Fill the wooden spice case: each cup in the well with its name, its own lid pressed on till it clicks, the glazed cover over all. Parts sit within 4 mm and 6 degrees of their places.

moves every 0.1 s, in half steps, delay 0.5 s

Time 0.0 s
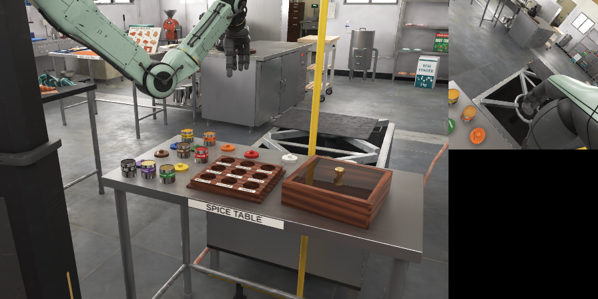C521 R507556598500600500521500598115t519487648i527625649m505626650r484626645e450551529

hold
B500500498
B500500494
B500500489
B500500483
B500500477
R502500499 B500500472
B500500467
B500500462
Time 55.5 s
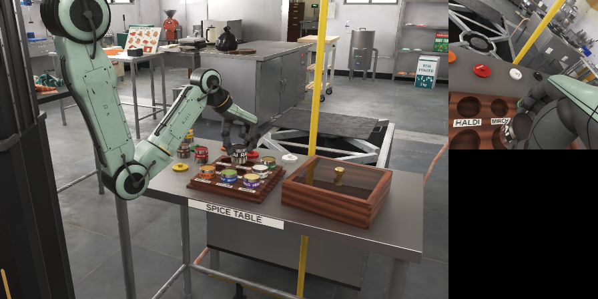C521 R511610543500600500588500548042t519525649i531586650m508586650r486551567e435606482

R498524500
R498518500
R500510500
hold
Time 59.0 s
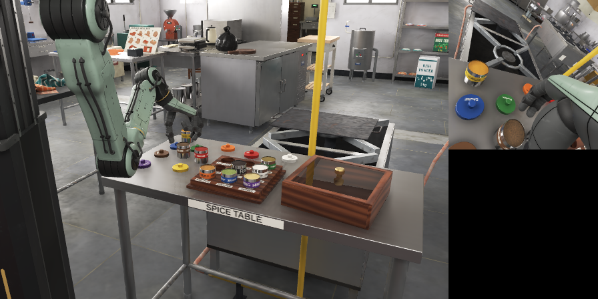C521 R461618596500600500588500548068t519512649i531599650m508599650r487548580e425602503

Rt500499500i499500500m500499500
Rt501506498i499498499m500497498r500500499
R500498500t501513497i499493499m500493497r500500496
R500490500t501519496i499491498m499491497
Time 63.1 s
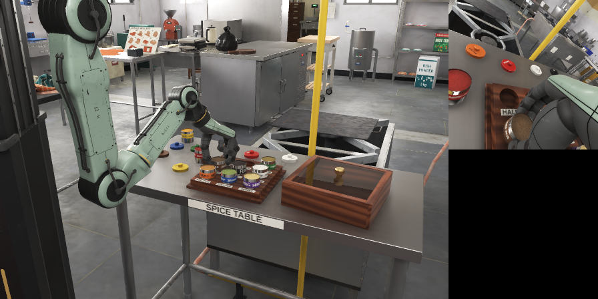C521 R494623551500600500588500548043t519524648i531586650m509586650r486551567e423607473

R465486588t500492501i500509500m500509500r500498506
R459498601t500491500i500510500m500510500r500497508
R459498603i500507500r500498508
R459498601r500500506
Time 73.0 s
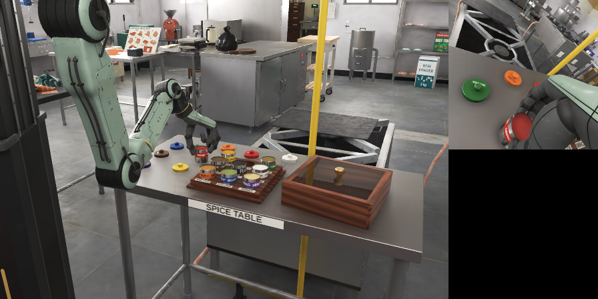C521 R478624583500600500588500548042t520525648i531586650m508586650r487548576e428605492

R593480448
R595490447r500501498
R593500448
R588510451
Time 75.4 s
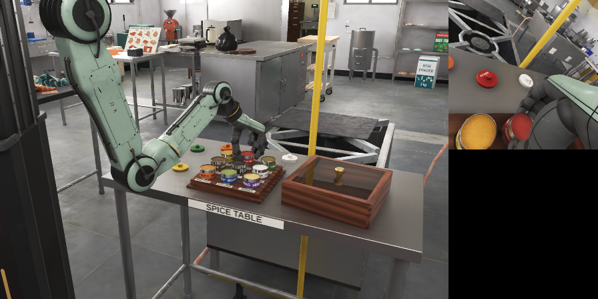C521 R519623560500600500588500548042t520525649i531586650m508585650r487552568e439604488

R500496500i500501500m500501500
R500492500
R500480500t500501500i500501500m500501500
R500466500t500499500i500501500m500501500
R500462500t500496500i500506500m500506500r500500501
R500466500t500492500i500509500m500509500r500498505
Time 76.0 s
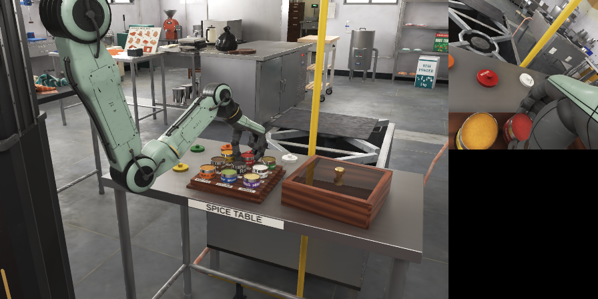C521 R519623560500600500588500548043t519523649i531586650m508586650r487552568e439604488

R500482500t500490500i500511500m500511500r500499506
R500494500t500494500r500499506
Rr500499506
Rr500498505
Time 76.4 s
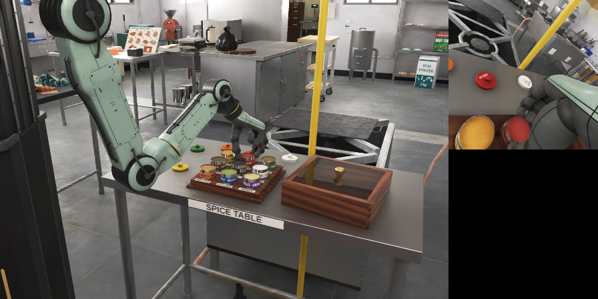C521 R519619560500600500588500548046t519522649i531587650m508587650r487552568e441604489

Rr500499504
Rt500497500i498504500m500495498r500499502
Rt500490501i495512501m499478487
Rt500481500i493516500m499462467
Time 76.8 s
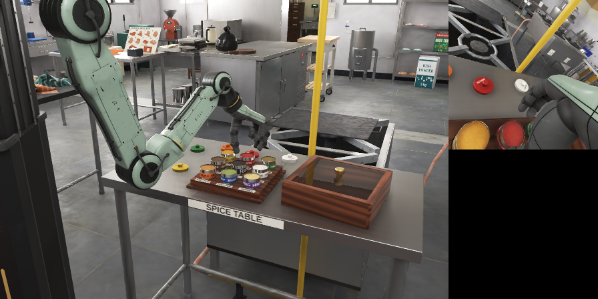C521 R519614560500600500588500548067t519513649i531599650m508598650r487551573e442603491

Rt501480499i493520498m500461453
Rt501485498i498514498m499477458
Ri497508498m501491474
Rt500497499i496502499
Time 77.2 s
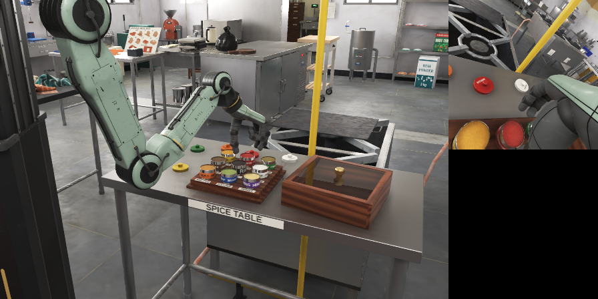C521 R519614560500600500588500548069t519512649i531601650m508598650r487549579e442603491

Rm501500495
R500498500t500506501i498498500
R501488504t499509501i499495501m500500499
R502478509t500511501i500492501
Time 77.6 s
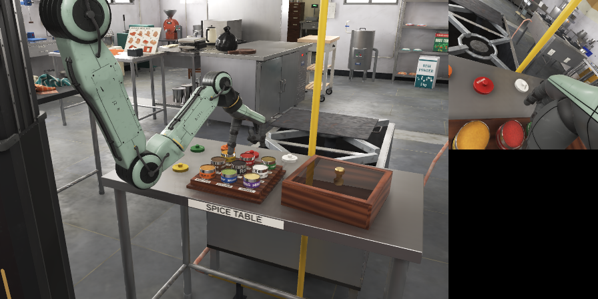C521 R519614560500600500588500548080t520490648i523623649m507554602r487548579e442603491

R505478522500498500500t500511500i500491501
R506484534t500511500i500490501
R508492543500496500500t500511500i500490500
R507500547t500509498i500489500
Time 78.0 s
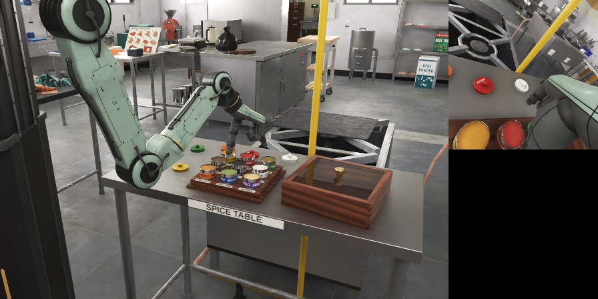C521 R519614560500600500588500548081t520488648i520625649m508552590r487548579e442603491

R507504547500498500500t500510491i500489496
R510508545500496500500t501511483i500490490
R510510545t502509483i501490486
R508510545502498500500t502505489i502491485
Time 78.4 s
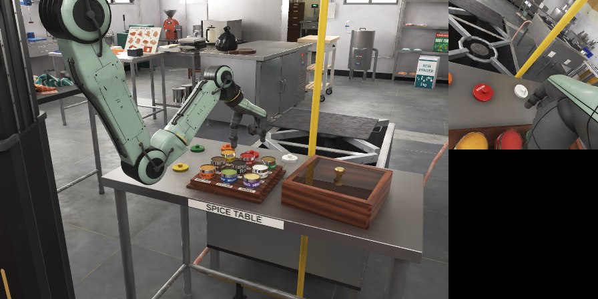C521 R520610566500600500587500549058t520505649i520612650m508552590r487548579e447600497

R508512545502496499500t501506495i502491490
R508514545t500506498i502491495
R508516545500498500500t500507499i501492499
R508518543500496500500t500507500
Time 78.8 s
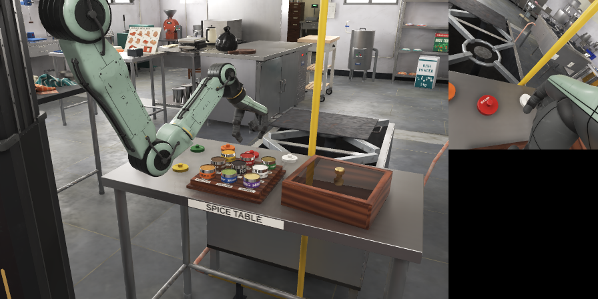C521 R522611576500600499586501552036t521519636i520596643m508552590r487548579e450597503

R507522539t500497501i500499500
R506524536502498499500t501501499i501495498m500500497r500500498
R502526525502498499500t500499500i500499500m500501500r500500501
R503526515t500504500m500500501r500500501
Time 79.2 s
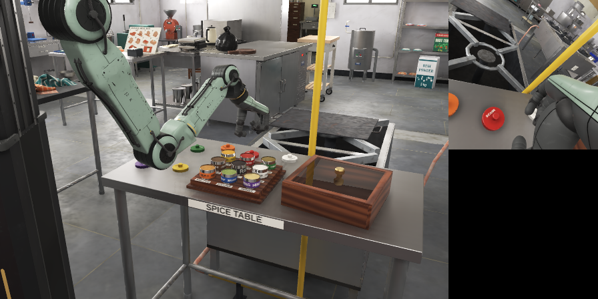C521 R524613585500600500585500553024t522526629i522586630m508552590r487548579e452596507

R502522507t500501500i500499500m500500501r500500501
R501520502t500505498i501495498m500500498r500500498
R498532500t500502500i500501500m500500501r500500501
R498544500m500500501r500500501
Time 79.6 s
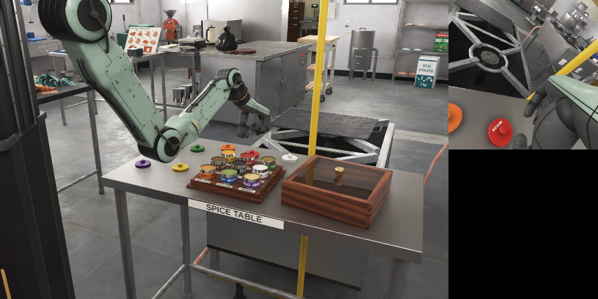C521 R526618594500600499584501555019t522528629i523580630m508552589r487548579e454593511

R500532500r500500501
hold
R500500498
hold
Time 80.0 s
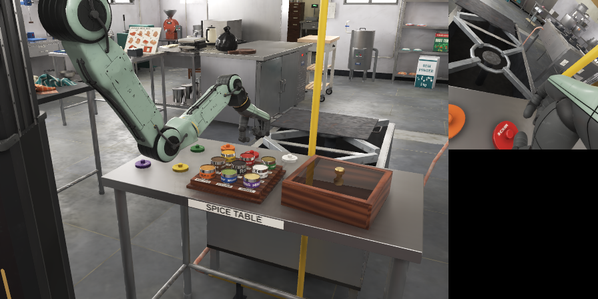C521 R526623596500600500583500555014t522532628i523578629m508552589r487548579e453593511

hold
hold
R500516502t500503500i500497500
R500532502t500505500i500495500
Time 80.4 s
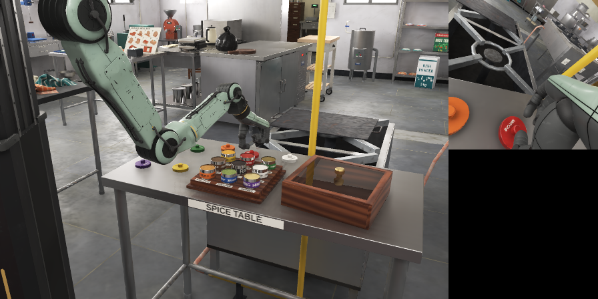C521 R526630596500600500583500555014t522533629i523580630m508552590r487548580e452594510

R500528500
R500514500i501495500
Ri501495500
Rt500501500i501495500
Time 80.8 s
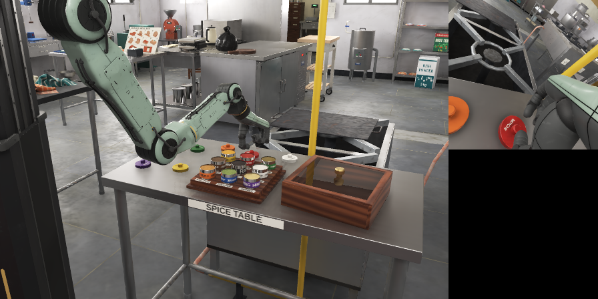C521 R526630596500600500583500555014t522533629i523580630m508552590r487548580e452594510

Rt500502500i500495500
Rt500503500i500495500
Rt500499500i500499500
Rt500499499i500500499m500500498r500500498
